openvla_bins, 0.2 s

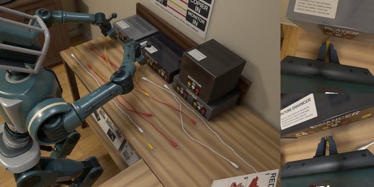R 14 -184 1456, 31 28 91, 56 72 -41, 11. L -164 -364 1621, 31 28 91, 57 71 -41, 10. Base. Camera 993, 2 -68 -73

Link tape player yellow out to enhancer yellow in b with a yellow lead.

128 128 128 128 128 128 0 128 128 128 128 128 128 0 128 128 128
